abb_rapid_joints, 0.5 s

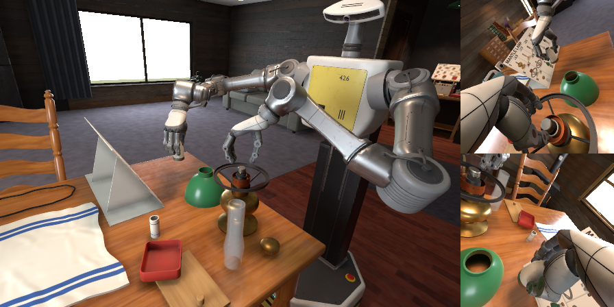R joints 38 69 -39 117 71 -58 11, 619 -297 950, 0 0 -100, 76 65 0, 31, tips 15 28 134, 25 75 135, 6 75 135, -11 69 131. L joints 56 35 -51 128 50 -85 41, 543 -10 1007, 0 1 -100, -66 75 0, 40, tips 14 -22 134, 25 -79 136, 7 -79 135, -11 -80 131. Torso joints 727. Base. Camera 1005 504 1317, -57 -72 -40, -79 61 5
T_ROB_R: MoveAbsJ [37.9,69.1,-38.8,117.1,70.7,-58.0,10.6], vmax, fine, tool0;
T_ROB_R: g_MoveTo 31.2;
T_ROB_R: Set_thumb [14.8,27.7,134.1];
T_ROB_R: Set_index [25.4,74.8,135.5];
T_ROB_R: Set_middle [6.2,75.3,135.2];
T_ROB_R: Set_ring [-11.0,69.4,131.5];
T_ROB_L: MoveAbsJ [56.1,35.5,-51.0,128.4,50.2,-84.8,40.9], vmax, fine, tool0;
T_ROB_L: g_MoveTo 40.5;
T_ROB_L: Set_thumb [13.9,-22.5,134.4];
T_ROB_L: Set_index [25.1,-79.0,135.7];
T_ROB_L: Set_middle [6.5,-79.2,135.1];
T_ROB_L: Set_ring [-11.1,-79.8,131.5];
Set_torso [726.8];
Set_base [0.0,0.0,0.0];

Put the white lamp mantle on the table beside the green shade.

T_ROB_R: MoveAbsJ [31.1,65.8,-42.0,105.6,67.5,-48.2,1.9], vmax, fine, tool0;
T_ROB_R: g_MoveTo 16.2;
T_ROB_R: Set_thumb [15.8,44.6,129.9];
T_ROB_R: Set_index [24.0,63.6,132.8];
T_ROB_R: Set_middle [6.1,69.1,133.4];
T_ROB_R: Set_ring [-11.0,70.2,131.5];
T_ROB_L: g_MoveTo 40.1;
T_ROB_L: Set_thumb [13.9,-23.4,134.1];
T_ROB_L: Set_index [25.0,-79.1,135.7];
T_ROB_L: Set_middle [6.8,-79.8,135.2];
Set_base [0.1,-0.1,0.0];
